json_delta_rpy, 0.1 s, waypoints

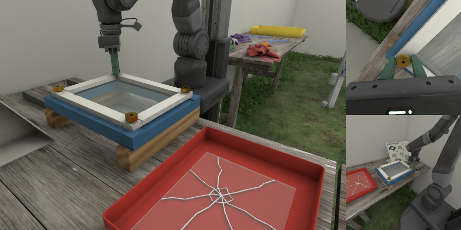R 396 -107 119, 0 0 -100, 70 72 0, 34. Base. Camera 904 496 336, -73 -51 -46, -58 82 1

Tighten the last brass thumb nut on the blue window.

{"arm": {"position": {"x": -0.1, "y": -0.1, "z": 0.5}, "rotation": {"roll": 0.0, "pitch": -0.1, "yaw": -0.7}}, "base": {"forward": 0.6, "left": -0.9, "turn_left": 0.1}}
